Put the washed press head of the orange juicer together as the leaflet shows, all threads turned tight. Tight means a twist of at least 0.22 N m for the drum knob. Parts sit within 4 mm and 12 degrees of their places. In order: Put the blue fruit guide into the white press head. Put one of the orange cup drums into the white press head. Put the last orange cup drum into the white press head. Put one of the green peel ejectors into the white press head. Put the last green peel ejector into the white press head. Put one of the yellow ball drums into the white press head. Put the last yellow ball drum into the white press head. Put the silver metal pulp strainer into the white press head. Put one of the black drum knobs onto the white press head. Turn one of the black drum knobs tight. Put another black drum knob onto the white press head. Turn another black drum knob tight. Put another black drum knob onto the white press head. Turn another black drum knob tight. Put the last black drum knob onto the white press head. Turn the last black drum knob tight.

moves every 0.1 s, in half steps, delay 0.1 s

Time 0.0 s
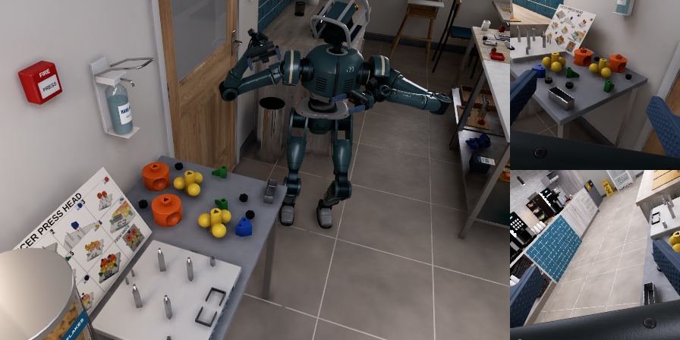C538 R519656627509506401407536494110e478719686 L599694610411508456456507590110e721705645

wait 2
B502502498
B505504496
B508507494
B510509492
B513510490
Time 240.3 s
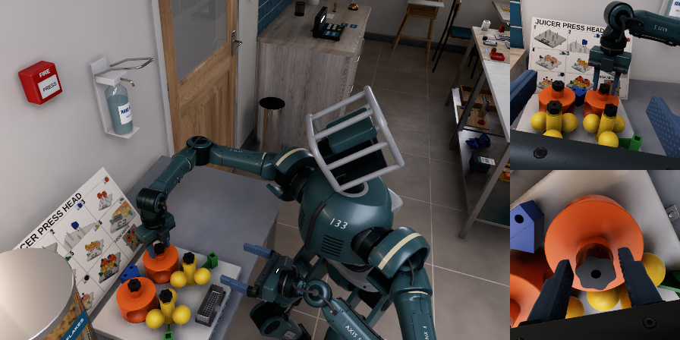C538 R438735444500600500544500590046e462690515 L496694403410508543544507590110e598705328

R500500500500378497500
R500500500500378497500
R500500500500380497500
R500500500500380497500
R500500500498380496500
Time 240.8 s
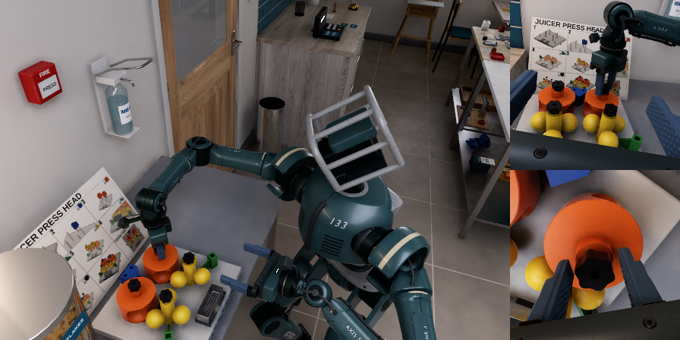C538 R438735444500600500439500579046e462690515 L496694403410508543544507590110e598705328

R500500500498378496500e502496504
R500502500498378496500
R500500500499380499500
R500500500500380497500
R500500500500380497500
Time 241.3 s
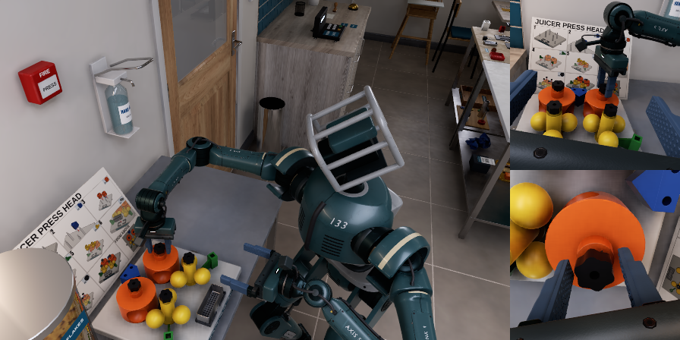C538 R438735444500600500402500480046e462691515 L496694403410508543544507590110e598705328

R500500500498378496500
R500500500498378496500
R500500500500380497500
R501500499500380497500e500496497
R501500499500378497500
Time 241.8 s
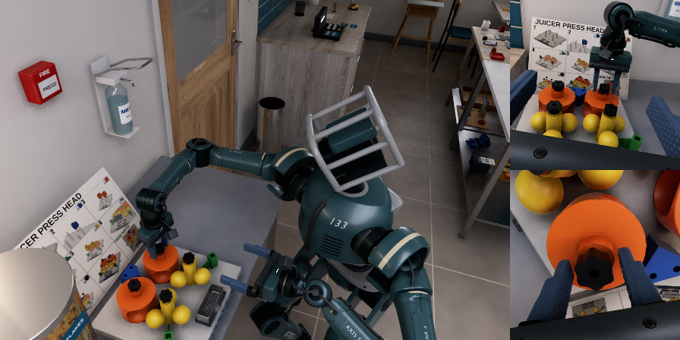C538 R438735444500600500475500403046e462691515 L496694403410508543544507590110e598705328

R500500500500380497500
R500500500500378497500
R500500500498380496500
R500500500498388496460
R499500501500428497460
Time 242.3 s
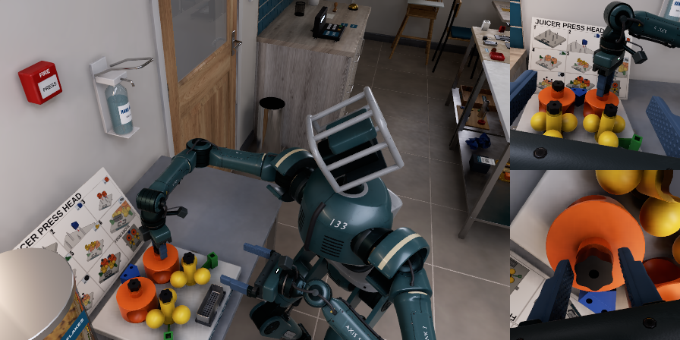C538 R438735444500600500576500435046e462692515 L496694403410508543544507590110e598705328

R499500501500474500460
R500500500501496501490
R500500500501508501490
R500500500501550501490e500494500
R500500500500596503500
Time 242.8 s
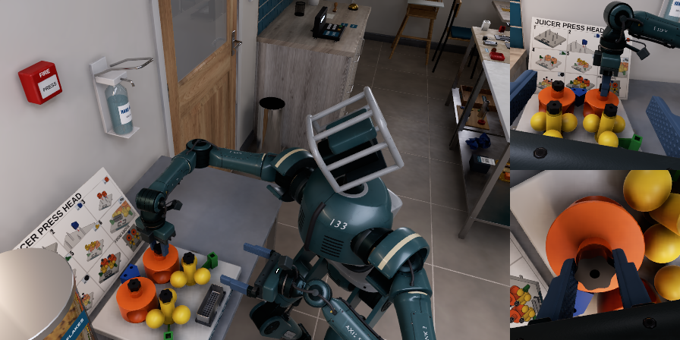C538 R438735444500600500585500447035e462692515 L496694403410508543544507590110e598705328

R500500500502616504500
R500500500502620504500
R500500500503622506500e500492497
R500500500504622504500
R500500500504620504500
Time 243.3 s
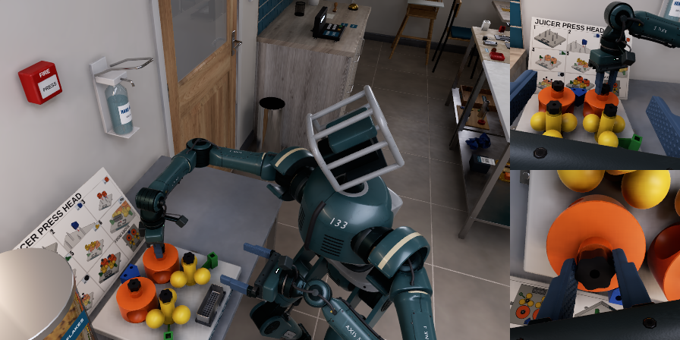C538 R438735444500600499493499400035e462691516 L496694403410508543544507590110e598705328

R500500500503620503500
R500500500503620503500
R500500500503622503500
R500500500503622503500e500492497
R500500500502622504500
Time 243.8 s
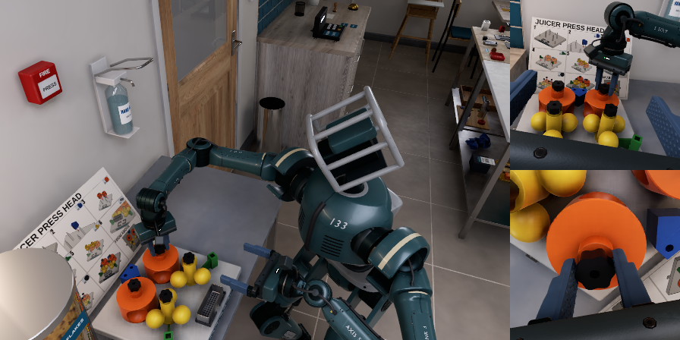C538 R438735444500600500408500462035e462691515 L496694403410508543544507590110e598705328

R499500499502620504500
R499500499502620504500
R499500499500622506500
R499500499502622507500e502494504
R499500499503620506500
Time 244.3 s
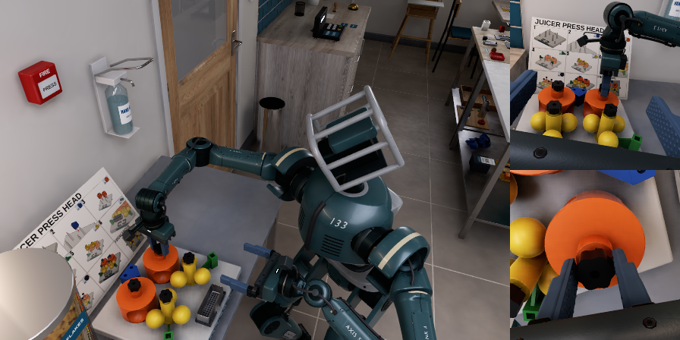C538 R438735444501600499425501566035e462690515 L496694403410508543544507590110e598705328

R499500499503622506500
R499500499503622506500
R499500499504622504500
R500500500504620504500e500494497
R500500500504620504500
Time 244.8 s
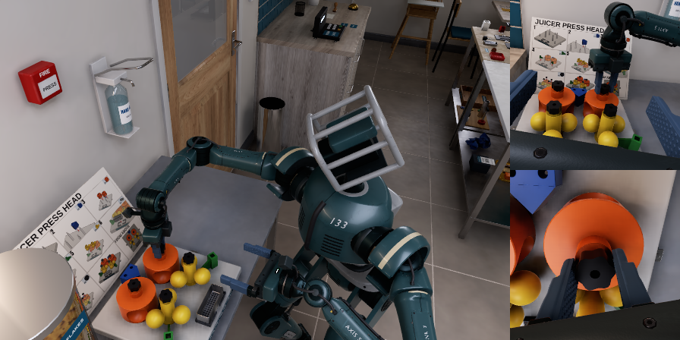C538 R438736444500600499527501596035e462690516 L496694403410508543544507590110e598705328

R500500500503620503500
R500500500501620501500
R500500500503622503500e501492501
R500500500502614504500
R500500500500574503500
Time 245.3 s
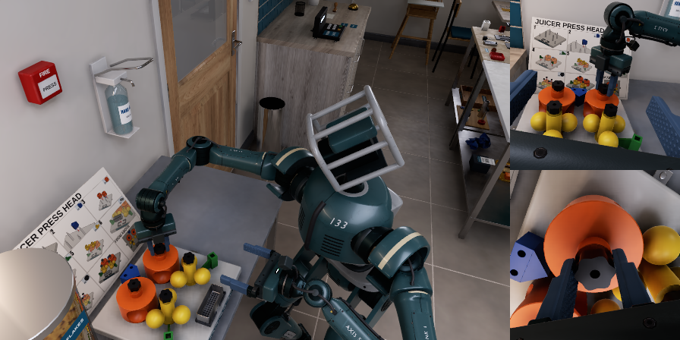C538 R438736444500600500598500519035e462689515 L496694403410508543544507590110e598705328

hold
hold
hold
R500500500501500501511
hold
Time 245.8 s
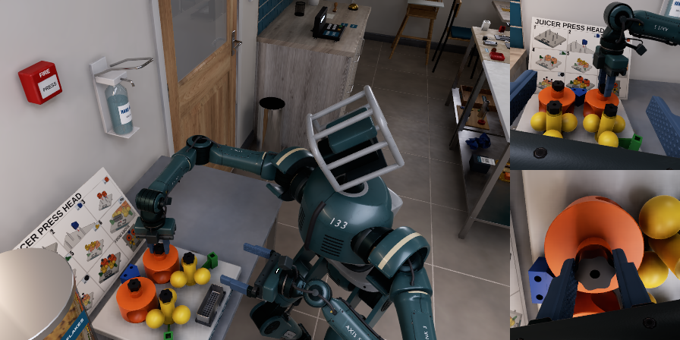C538 R438736444501600500600499497037e462689515 L496694403410508543544507590110e598705328

hold
hold
R500500500499474499500
R500500500499426499500
R500500500499392499500
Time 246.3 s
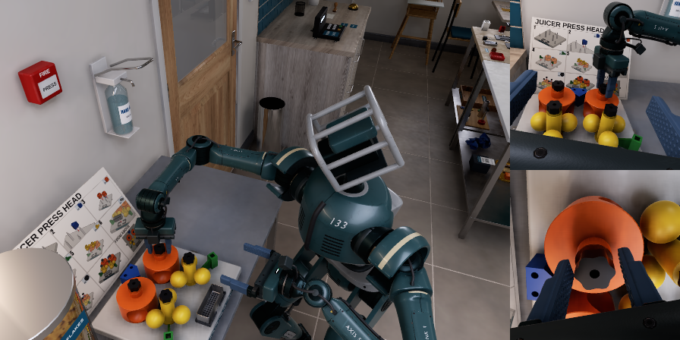C538 R438736444500600500598500522046e462689515 L496694403410508543544507590110e598705328

R500500500500380497500
R500500500500378497500
R500500500500380497500
R499500501500380497500e500498500
R500498500500380497500
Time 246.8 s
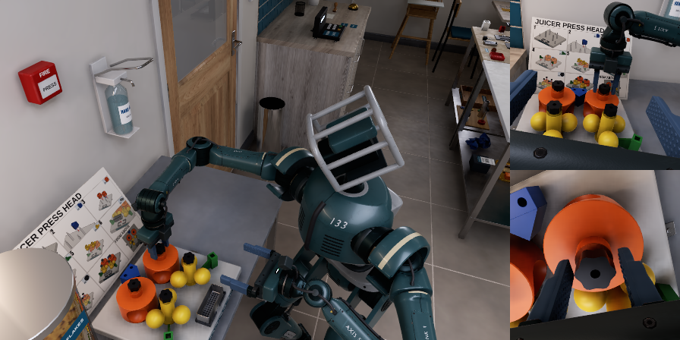C538 R438736444500600500524500597046e462690515 L496694403410508543544507590110e598705328

R500498500498378496500
R500500500498378496500
R500500500500380497500
R500500500500380497500
R500500500500378497500e500496497
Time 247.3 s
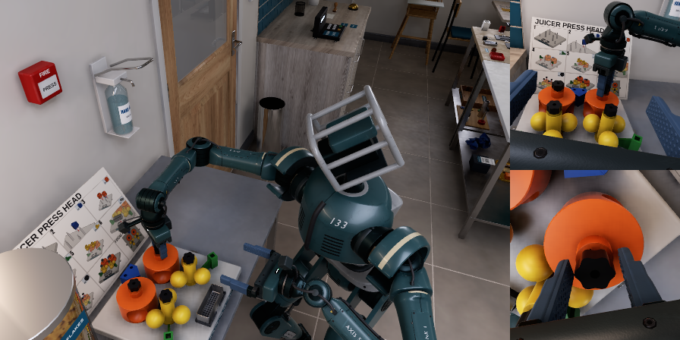C538 R438735444500600500423500564046e462691515 L496694403410508543544507590110e598705328

R500500500500380497500
R500500500498380496500
R500500500498380496500
R500500500498380496500
R500500500500378497500
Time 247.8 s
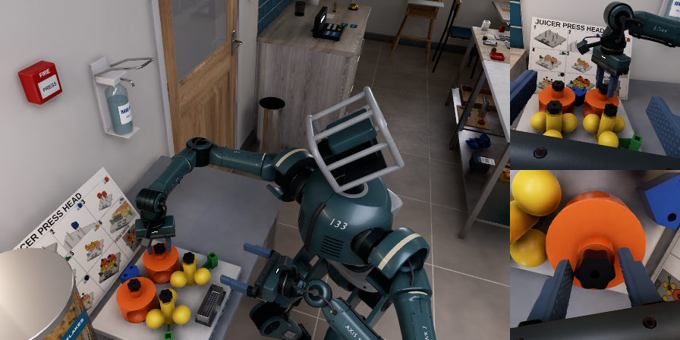C538 R438735444500600500409500459046e462691515 L496694403410508543544507590110e598705328

R500500500500380497500e500496500
R500500500500380497500
R500500500498380496500
R500502500498378496500
R500500500498380496500
